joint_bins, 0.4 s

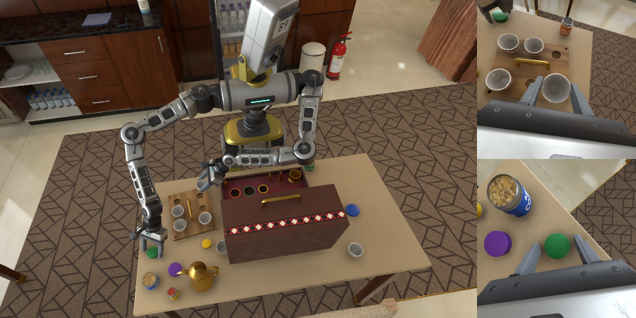R joints 78 70 -119 81 -124 33 69, 468 -518 17, 41 -23 -88, -50 -87 0, 66. L joints 69 -14 -105 90 -129 42 28, 238 -284 109, 0 -67 -74, -100 1 0, 53. Torso joints 448. Base. Camera 950 -186 1105, -64 6 -77, 16 99 -5

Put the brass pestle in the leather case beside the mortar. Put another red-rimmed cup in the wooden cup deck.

128 128 128 128 128 128 128 153 116 115 122 106 124 121 124 99 128 128 128 128
